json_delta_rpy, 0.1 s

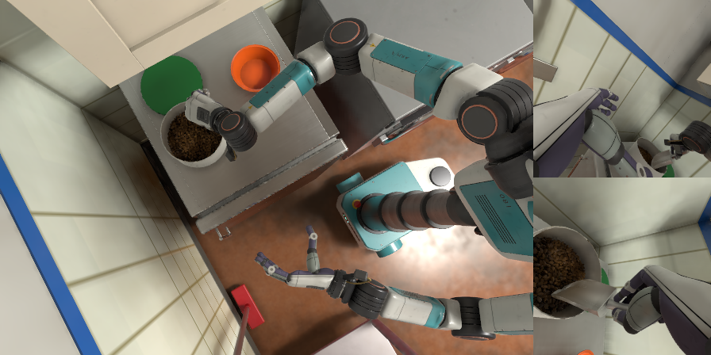R 468 -592 197, -29 -50 -82, 79 -61 9, 8, tips 14 35 121, 23 57 122, 4 58 123, -8 29 64, -17 31 57. L 470 -168 317, 0 -96 -26, -99 3 -13, 93, tips 20 20 118, 24 -117 111, 5 -107 122, -13 -105 120, -28 -102 98. Camera 478 -232 1207, -6 -10 -99, -87 50 0

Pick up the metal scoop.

{"right": {"position": {"x": 1.2, "y": 0.6, "z": -7.3}, "rotation": {"roll": 0.1, "pitch": -0.2, "yaw": 0.0}, "grip": 0.00}}
